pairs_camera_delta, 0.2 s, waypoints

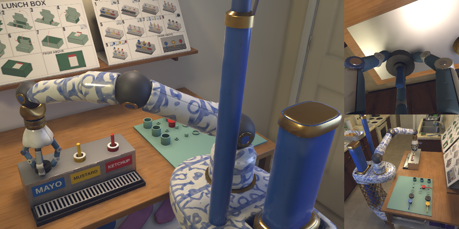R -409 165 1078, -2 89 46, 97 14 -22, 46, tips 0 -33 146, 24 16 146, -27 15 147. Base. Camera 790, 2 -88 -47

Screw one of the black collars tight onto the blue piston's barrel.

position x=+1 y=+0 z=+2 rotation rx=+0.2 ry=-0.2 rz=-0.3 grip=+2 thumb thumb_x=+0 thumb_y=-2 thumb_z=+0 index index_x=+1 index_y=+1 index_z=+0 middle middle_x=-1 middle_y=+1 middle_z=+0 | base forward=+0 left=+0 turn_left=+0.0
